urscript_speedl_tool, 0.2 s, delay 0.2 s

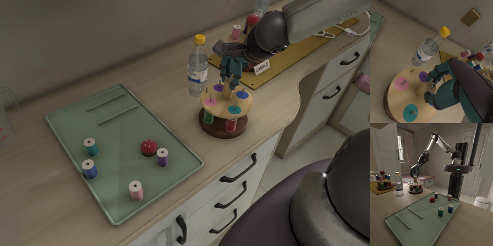R 133 455 600, -1 100 1, -28 -2 96, 20, tips 13 29 124, 23 65 125, 6 64 125, -10 43 56, -22 42 51. Base. Camera 613, 1 72 69, 100 -2 0

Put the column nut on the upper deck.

speedl(in_tool([0.002, 0.000, 0.001, -0.02, -0.05, 1.68]), a=5)
rq_move(240)
set_thumb([0.000, 0.000, 0.000])
set_index([0.000, 0.000, 0.000])
set_middle([0.000, 0.000, 0.000])
set_ring([0.000, 0.000, 0.000])
set_little([0.000, 0.000, 0.000])
set_base([0.000, 0.000, 0.00])
